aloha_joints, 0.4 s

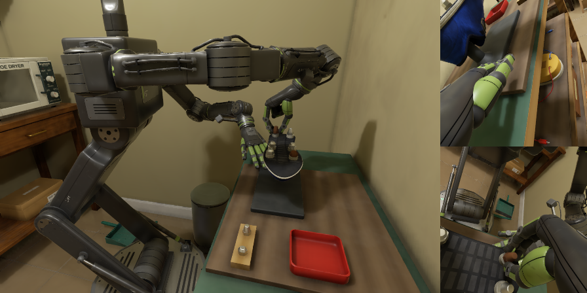R joints 92 13 -93 51 127 -104 -111, 498 -68 168, 0 1 -100, -89 45 0, 8, tips 14 35 124, 24 60 125, 6 56 124, -10 43 56, -22 42 51. L joints 30 31 -44 104 64 -62 -29, 430 39 -4, 5 -15 -99, -30 94 -16, 29, tips 56 -104 74, 26 -141 100, 4 -154 102, -18 -145 97, -40 -123 85. Torso joints 397. Base. Camera 364 -771 400, -5 92 -38, 100 5 -2
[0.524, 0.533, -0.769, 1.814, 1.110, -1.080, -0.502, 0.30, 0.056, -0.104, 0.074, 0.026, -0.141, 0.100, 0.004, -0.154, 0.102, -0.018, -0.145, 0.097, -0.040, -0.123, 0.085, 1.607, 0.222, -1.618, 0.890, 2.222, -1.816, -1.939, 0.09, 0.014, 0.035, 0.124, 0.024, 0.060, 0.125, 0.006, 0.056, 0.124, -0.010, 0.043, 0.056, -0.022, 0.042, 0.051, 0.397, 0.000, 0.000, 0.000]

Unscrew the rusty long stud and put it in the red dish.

[0.545, 0.518, -0.800, 1.784, 1.077, -1.130, -0.474, 0.14, 0.056, -0.103, 0.074, 0.026, -0.143, 0.097, 0.004, -0.127, 0.122, -0.018, -0.145, 0.097, -0.040, -0.123, 0.085, 1.711, 0.004, -1.936, 0.712, 2.258, -2.007, -2.596, 0.00, 0.015, 0.043, 0.121, 0.022, 0.052, 0.122, 0.006, 0.054, 0.124, -0.011, 0.043, 0.056, -0.021, 0.041, 0.051, 0.398, 0.000, 0.000, 0.000]
